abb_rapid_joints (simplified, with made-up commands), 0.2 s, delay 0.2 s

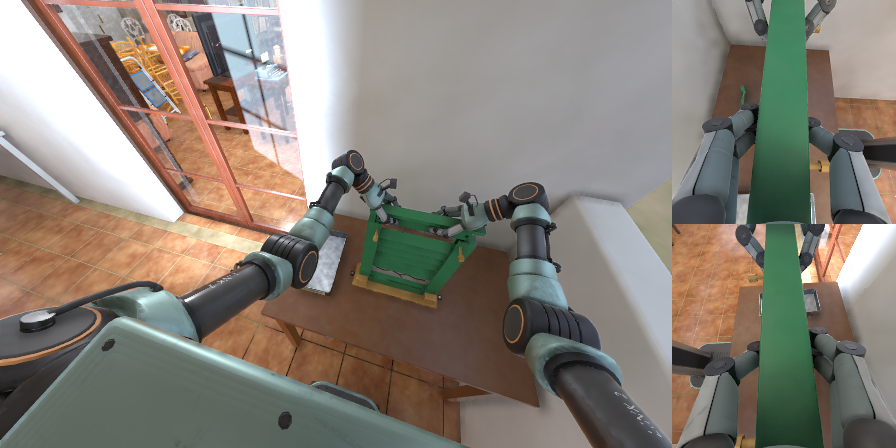R joints 47 8 52 54 -99 4, 644 -138 438, 0 74 -67, 100 0 0, 14, tips 0 -15 145, 12 17 146, -12 17 146. L joints 48 -10 51 38 -92 11, 644 -21 436, 0 -71 -71, -100 0 0, 14, tips 0 15 145, 12 -17 146, -12 -17 146. Torso joints 937. Base. Head 17 50. Camera 132 21 979, 61 19 -77, 29 -96 0
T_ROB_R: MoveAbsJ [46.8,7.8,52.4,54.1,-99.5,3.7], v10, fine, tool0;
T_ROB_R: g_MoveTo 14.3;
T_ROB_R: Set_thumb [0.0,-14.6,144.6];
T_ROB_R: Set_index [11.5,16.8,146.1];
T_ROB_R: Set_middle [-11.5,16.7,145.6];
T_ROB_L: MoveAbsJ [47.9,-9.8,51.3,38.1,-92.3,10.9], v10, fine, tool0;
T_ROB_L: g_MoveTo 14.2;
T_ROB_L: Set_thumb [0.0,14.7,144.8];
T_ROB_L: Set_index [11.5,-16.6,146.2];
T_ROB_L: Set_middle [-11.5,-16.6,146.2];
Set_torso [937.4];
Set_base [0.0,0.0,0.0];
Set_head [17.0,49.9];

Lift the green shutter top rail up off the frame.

T_ROB_R: MoveAbsJ [47.6,8.0,54.3,54.6,-101.3,5.8], v40, fine, tool0;
T_ROB_R: g_MoveTo 0.0;
T_ROB_R: Set_thumb [0.0,5.4,134.6];
T_ROB_R: Set_index [11.5,0.2,139.4];
T_ROB_R: Set_middle [-11.5,1.5,139.9];
T_ROB_L: MoveAbsJ [48.4,-9.9,53.7,38.3,-94.6,12.9], v50, fine, tool0;
T_ROB_L: g_MoveTo 0.3;
T_ROB_L: Set_thumb [0.0,-5.5,135.3];
T_ROB_L: Set_index [11.5,0.3,139.6];
T_ROB_L: Set_middle [-11.5,0.3,139.6];
